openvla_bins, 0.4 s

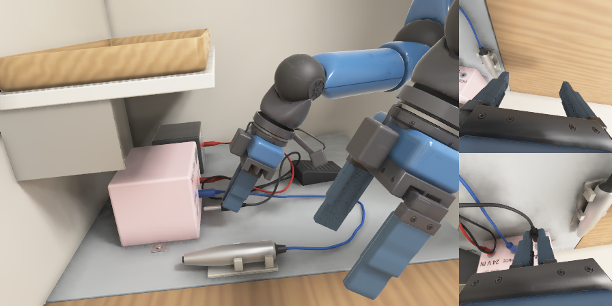R 5 79 608, -45 84 29, 4 35 -94, 13. L 111 87 346, -44 85 30, 2 34 -94, 94. Camera 336, -10 -93 -35

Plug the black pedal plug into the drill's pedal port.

120 129 128 128 128 128 0 128 128 128 128 128 128 255
